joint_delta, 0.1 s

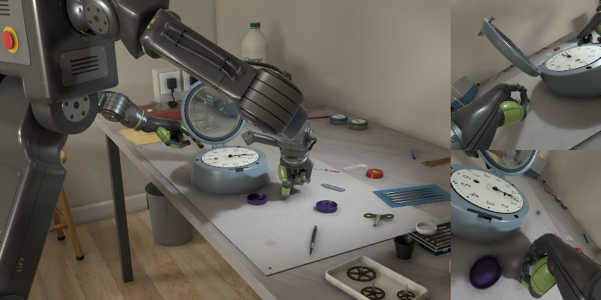R joints 16 63 -49 93 67 -27 -4, 421 -324 -3, -3 8 -100, 90 43 0, 0, tips 17 36 106, 19 55 108, 6 44 66, -10 41 59, -22 40 53. L joints 38 40 -80 99 2 -24 68, 449 43 26, 15 -34 -93, -83 47 -31, 0, tips 33 -78 94, 29 -110 122, 5 -40 64, -10 -38 59, -22 -37 54. Torso joints 470. Base. Camera -638 -989 554, 74 59 -33, 61 -79 -4

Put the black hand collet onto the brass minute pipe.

R499504502505499500504500t500502499i500498500m500499502r500500501l501500500 L500500500501499499500500i500500500m500501501r500500500l500500500 B500500500
